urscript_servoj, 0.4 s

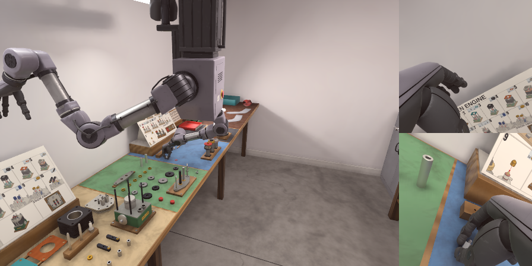R joints -21 19 92 1 -37 38, 353 -411 835, 4 9 -100, 91 -41 0, 0, tips 16 36 123, 21 55 124, 5 44 66, -12 42 59, -27 39 54. L joints 56 27 95 28 -114 3, 593 424 1370, 0 0 -100, -100 0 0, 96, tips 15 12 123, 26 -105 124, 5 -106 125, -16 -106 122, -40 -102 103. Torso joints 789. Base. Camera -260 1089 1618, 22 -91 -35, -97 -24 0
servoj([-0.3589, 0.3277, 1.6098, 0.0160, -0.6471, 0.6570]) # right
rq_move(255) # right
set_thumb([0.016, 0.036, 0.123]) # right
set_index([0.021, 0.055, 0.124]) # right
set_middle([0.005, 0.044, 0.066]) # right
set_ring([-0.012, 0.042, 0.059]) # right
set_little([-0.027, 0.039, 0.054]) # right
servoj([0.9828, 0.4628, 1.6661, 0.4800, -1.9924, 0.0466]) # left
rq_move(0) # left
set_thumb([0.015, 0.012, 0.123]) # left
set_index([0.026, -0.105, 0.124]) # left
set_middle([0.005, -0.106, 0.125]) # left
set_ring([-0.016, -0.106, 0.122]) # left
set_little([-0.040, -0.102, 0.103]) # left
set_torso([0.789])
set_base([0.000, 0.000, 0.0000])

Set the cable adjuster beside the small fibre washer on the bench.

servoj([-0.3588, 0.3280, 1.6092, 0.0159, -0.6462, 0.6572]) # right
rq_move(205) # right
set_thumb([0.014, 0.023, 0.124]) # right
set_index([0.022, 0.070, 0.125]) # right
set_middle([0.005, 0.043, 0.074]) # right
set_ring([-0.012, 0.040, 0.065]) # right
set_little([-0.027, 0.038, 0.059]) # right
set_base([0.000, 0.000, -0.0001])
